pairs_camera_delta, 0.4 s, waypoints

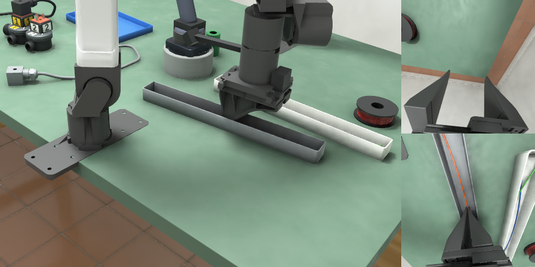R 44 -27 824, -5 82 57, 52 -46 72, 2. L 477 -208 919, 2 84 54, 63 -43 65, 75. Camera 1264, 5 -83 -55

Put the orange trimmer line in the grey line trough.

R: rotation rx=+0.0 ry=+0.1 rz=-0.1 grip=+15 | L: position x=+0 y=+0 z=+0
